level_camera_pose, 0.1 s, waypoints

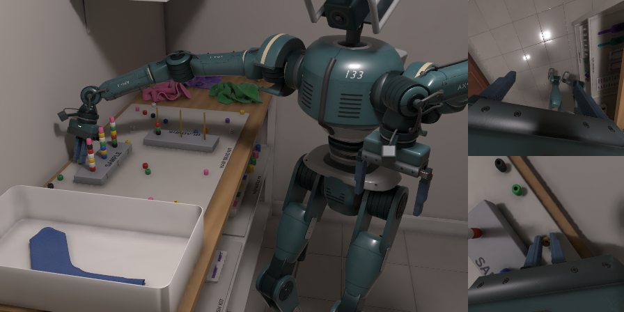R -494 777 1487, -22 92 -32, -82 0 58, 16. L 302 528 857, 0 100 0, -77 0 64, 110. Base. Camera 805, 0 46 89, 100 -1 0
R377694622478592468418500558016 L576632464500600500423500564110 B500500500

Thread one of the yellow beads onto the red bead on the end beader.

R382679632478592469418500558007
